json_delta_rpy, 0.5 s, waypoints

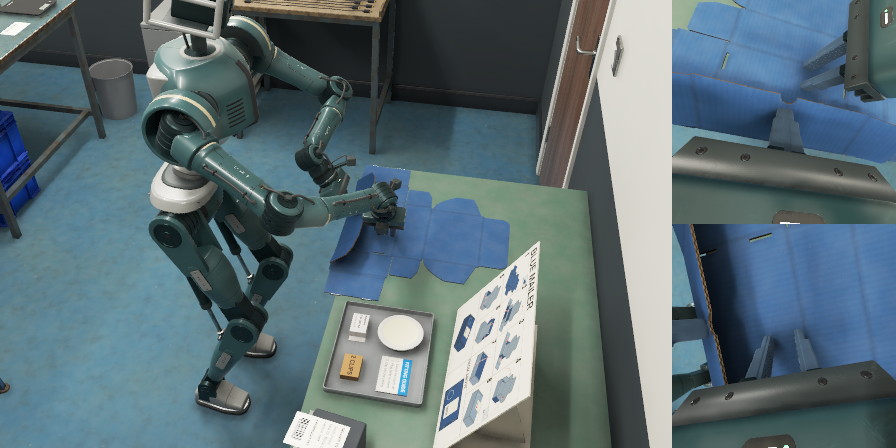R 519 -31 818, 0 43 -90, 100 0 1, 29. L 429 4 848, 64 -1 -77, 0 -100 1, 0. Base. Camera 710 -1486 2080, -17 74 -65, 98 22 -1

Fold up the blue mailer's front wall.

{"right": {"position": {"x": -3.8, "y": -0.3, "z": -8.2}, "rotation": {"roll": -0.4, "pitch": 0.7, "yaw": 0.1}}, "left": {"position": {"x": -27.7, "y": 7.8, "z": 55.7}, "rotation": {"roll": -0.1, "pitch": 0.3, "yaw": 0.0}, "grip": 0.14}, "base": {"forward": 0.3, "left": 0.0, "turn_left": 0.0}}
